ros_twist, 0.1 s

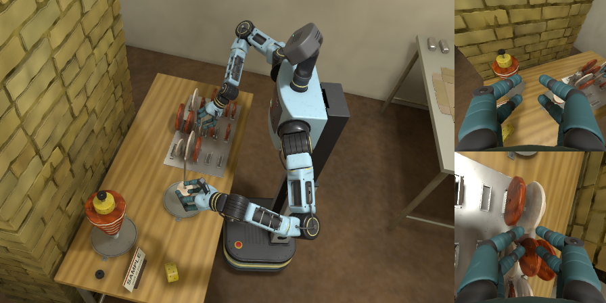R 401 -167 179, 51 17 -84, 85 1 52, 16, tips 19 -16 131, 19 16 131, -19 17 131, -19 -16 131. L 451 386 441, 72 -49 -48, -57 -82 0, 26, tips 19 21 131, 19 -21 131, -19 -21 131, -19 21 131. Base. Camera 421 1056 1531, -8 -61 -78, -99 0 10

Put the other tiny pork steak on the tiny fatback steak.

right_twist: {linear: {x: 0.041, y: -0.238, z: -0.002}, angular: {x: -0.07, y: 0.56, z: -0.26}}
right_gripper: {position: 0.016}
right_thumb: {thumb_x: 0.000, thumb_y: 0.000, thumb_z: 0.000}
right_index: {index_x: 0.000, index_y: 0.000, index_z: 0.000}
right_middle: {middle_x: 0.000, middle_y: 0.000, middle_z: 0.000}
right_ring: {ring_x: 0.000, ring_y: 0.000, ring_z: 0.000}
left_twist: {linear: {x: 0.000, y: 0.000, z: 0.000}, angular: {x: 0.00, y: 0.00, z: 0.00}}
left_gripper: {position: 0.026}
left_thumb: {thumb_x: 0.000, thumb_y: 0.000, thumb_z: 0.000}
left_index: {index_x: 0.000, index_y: 0.000, index_z: 0.000}
left_middle: {middle_x: 0.000, middle_y: 0.000, middle_z: 0.000}
left_ring: {ring_x: 0.000, ring_y: 0.000, ring_z: 0.000}
cmd_vel: {linear: {x: 0.000, y: 0.000}, angular: {z: 0.00}}
